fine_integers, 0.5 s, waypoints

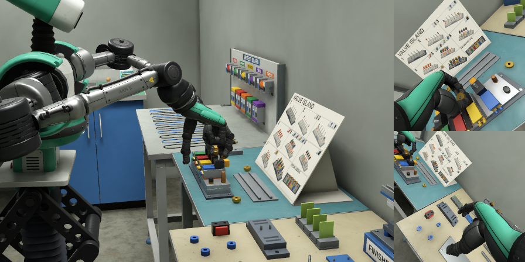R 399 -305 253, 1 -1 -100, 94 35 1, 82, tips 15 -2 124, 24 95 126, 7 95 125, -10 40 66, -21 39 59. L 518 177 114, 0 2 -100, -99 12 0, 12, tips 22 -32 124, 23 -58 125, 6 -61 124, -10 -41 57, -22 -41 52. Base. Camera 219 -1355 582, 15 96 -25, 99 -16 -2
39873,-30537,25346,17846,25724,16,8244,1522,-218,12447,2381,9516,12568,659,9537,12512,-977,4045,6607,-2120,3870,5950,51826,17653,11387,-20789,23436,192,1237,2246,-3203,12391,2345,-5798,12506,578,-6081,12399,-971,-4101,5716,-2171,-4119,5163,0,0,0

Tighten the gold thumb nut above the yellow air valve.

39856,-30458,25413,17840,25716,3,8279,1534,-292,12447,2378,9534,12565,660,9518,12511,-979,4049,6605,-2097,3860,5946,52028,17866,11419,-14594,27761,40,79,1879,-5840,11435,2106,-4503,11987,523,-4914,12013,-1067,-4232,5572,-2147,-4143,5118,23,13,0
